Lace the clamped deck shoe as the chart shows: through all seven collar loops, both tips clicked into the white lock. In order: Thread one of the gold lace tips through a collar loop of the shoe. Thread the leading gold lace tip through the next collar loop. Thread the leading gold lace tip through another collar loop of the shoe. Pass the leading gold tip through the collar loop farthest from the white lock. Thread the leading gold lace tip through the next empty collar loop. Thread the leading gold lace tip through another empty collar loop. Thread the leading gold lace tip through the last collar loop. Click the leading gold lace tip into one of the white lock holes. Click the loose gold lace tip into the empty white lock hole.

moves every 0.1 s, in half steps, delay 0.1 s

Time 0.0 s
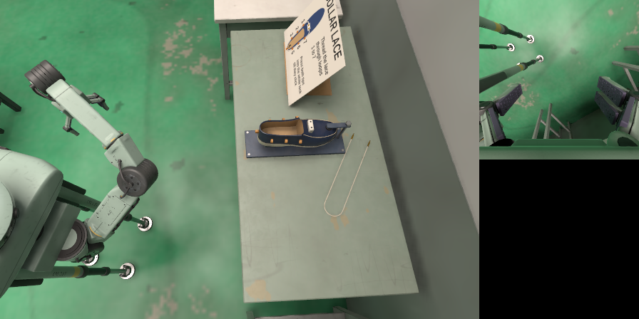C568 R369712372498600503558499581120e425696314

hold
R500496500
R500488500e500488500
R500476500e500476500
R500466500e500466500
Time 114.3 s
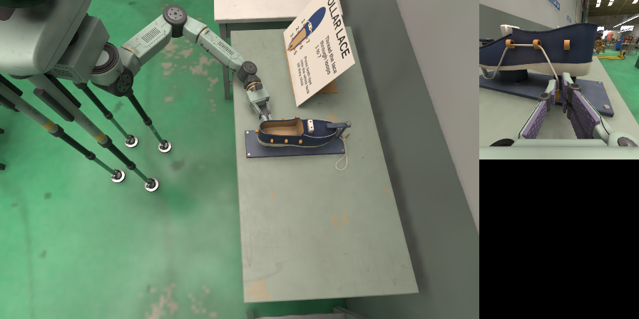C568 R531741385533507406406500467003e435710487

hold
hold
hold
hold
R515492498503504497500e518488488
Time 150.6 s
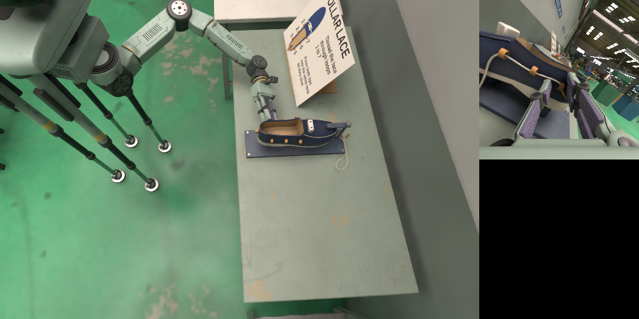C568 R530725380518501402413454484031e443698481

R492504500505500466500
R494502498504500478500
hold
hold
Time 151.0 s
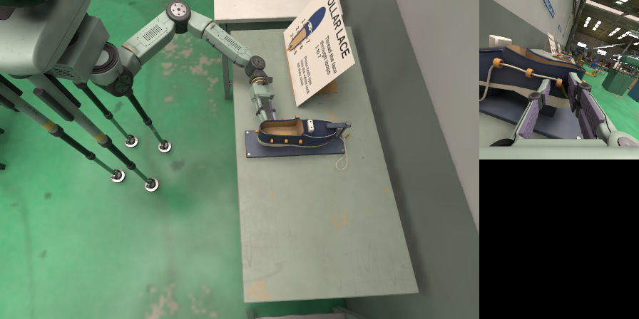C568 R529726380518501402406470483032e442701482

hold
hold
hold
hold
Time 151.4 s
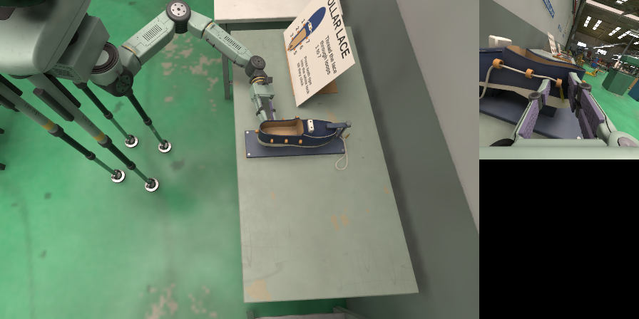C568 R529726380518501402406469483032e442701482

hold
hold
hold
hold
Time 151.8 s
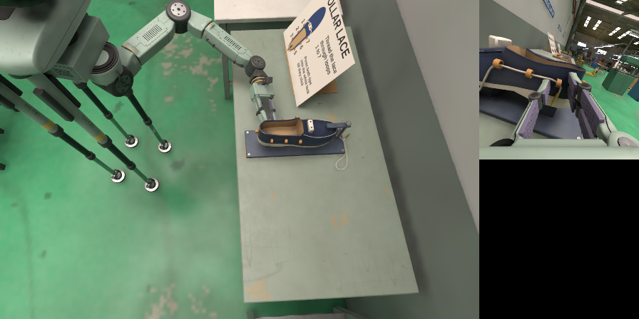C568 R529726380518501402406469483032e442701482

hold
hold
hold
hold
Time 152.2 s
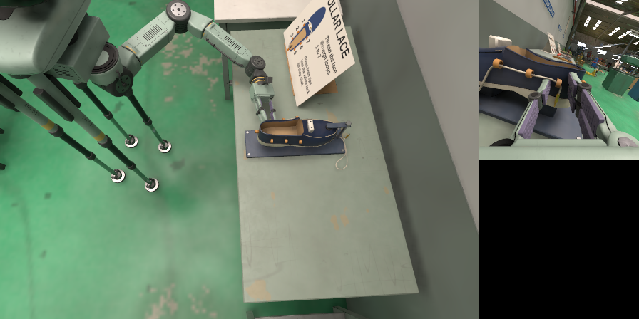C568 R529726380518501402406469483032e442701482

R498506501502500486500e500502500
R497512503503500472500
R497518503504500468500
R498522506506500470494
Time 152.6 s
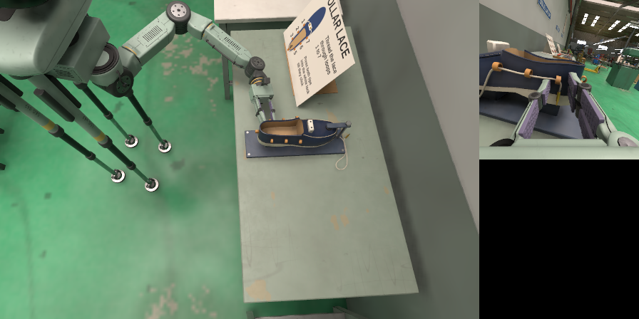C568 R528728380518500402403485482032e441704483

R497524505507502475500
R493522502507502481486
R495514497505500489500
R500504494
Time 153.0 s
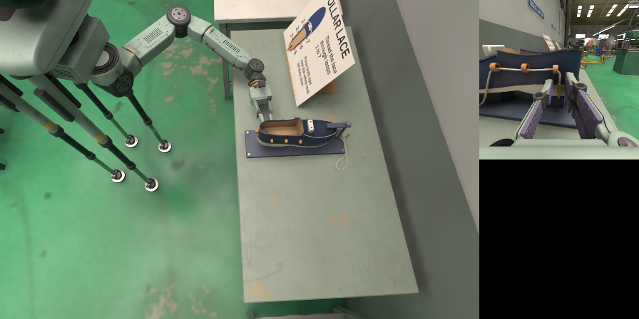C568 R528732381517502402402500483018e440708483

hold
hold
hold
R501500498500500500495
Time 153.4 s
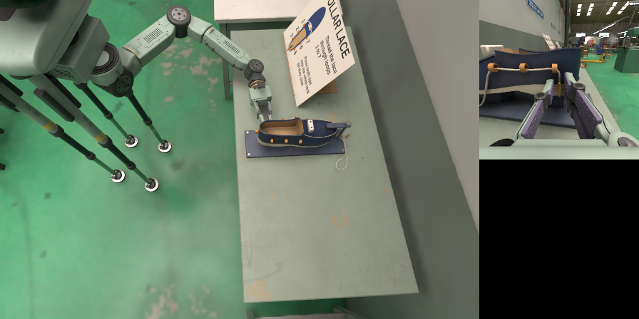C568 R528732380517502402402500483018e441708483

hold
hold
hold
hold
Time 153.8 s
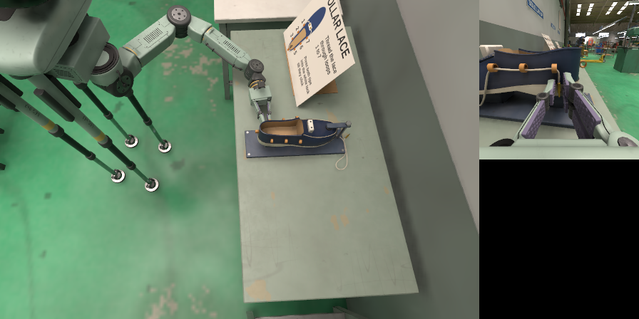C568 R528732380517502401401501483013e441708483

hold
hold
hold
hold
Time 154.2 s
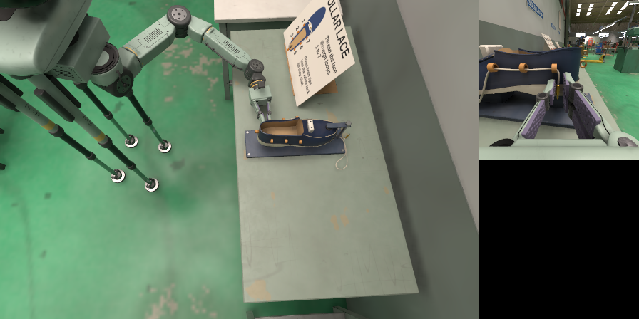C568 R528732380517502401401501483013e441708483

hold
hold
hold
hold
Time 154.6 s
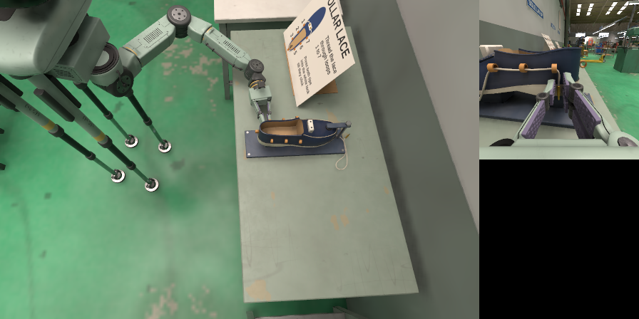C568 R528732380517502401401501483013e441708483

hold
hold
hold
hold
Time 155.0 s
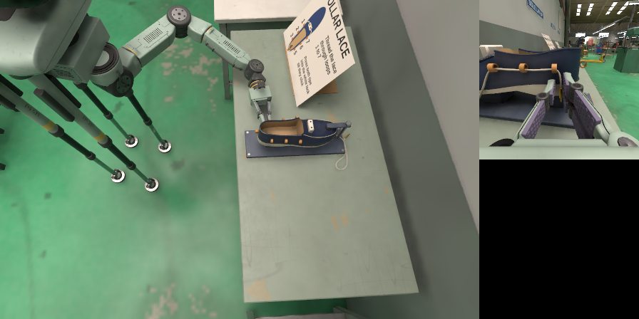C568 R528732380517502402401501483013e441708483

hold
hold
hold
hold
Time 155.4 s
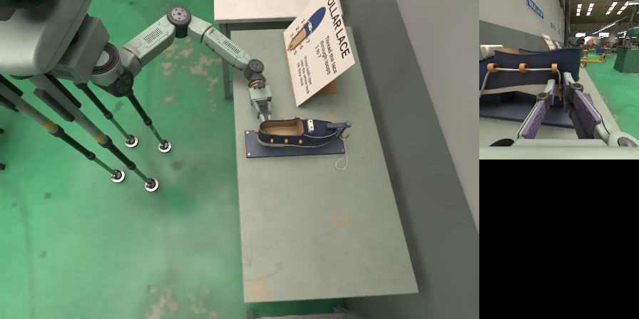C568 R528732380517502402401501483013e441708483

hold
hold
hold
hold
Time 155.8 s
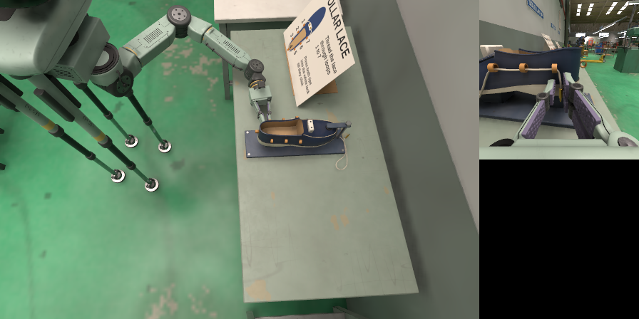C568 R528732380517502402401501483013e441708483

hold
hold
hold
hold
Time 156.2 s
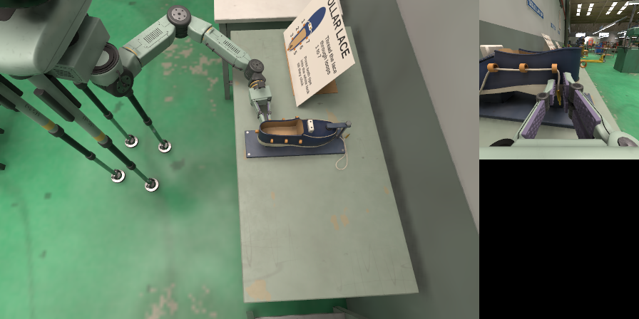C568 R528732380517502402401501483013e441708483

hold
hold
hold
hold
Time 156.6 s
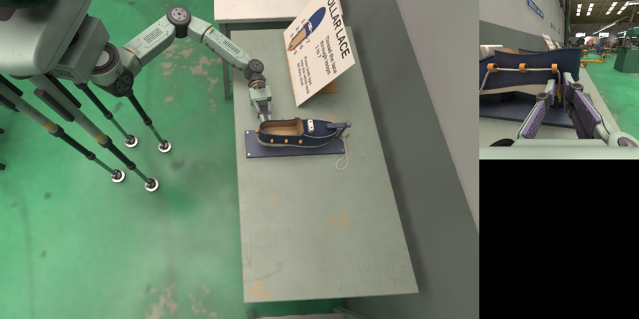C568 R528732380517502402401501483013e441708483

hold
hold
hold
hold
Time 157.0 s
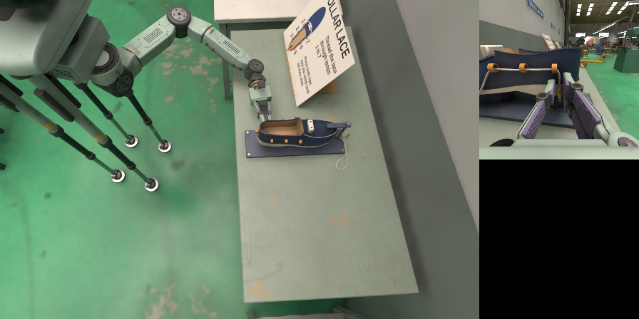C568 R528732380517502402401501483013e441708483

R501502498
R501504496500500500496
hold
hold
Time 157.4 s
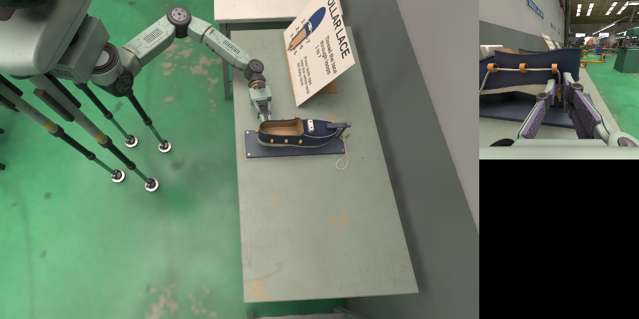C568 R527733380517502401401501483009e441708483

hold
hold
R501502498502498501491
hold
